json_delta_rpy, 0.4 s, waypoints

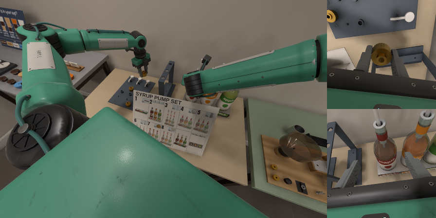R 583 176 290, 77 23 -60, 28 -96 0, 90. L 564 522 194, 0 0 -100, 100 -8 0, 36. Base. Head 35 54. Camera 115 46 691, 47 33 -82, 57 -82 0

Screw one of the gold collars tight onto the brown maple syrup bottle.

{"right": {"position": {"x": 0.4, "y": 0.5, "z": 0.3}, "rotation": {"roll": 0.1, "pitch": -0.1, "yaw": 0.1}}, "left": {"position": {"x": 41.1, "y": -115.5, "z": 71.5}, "rotation": {"roll": -0.2, "pitch": 0.1, "yaw": 9.0}, "grip": 0.24}}
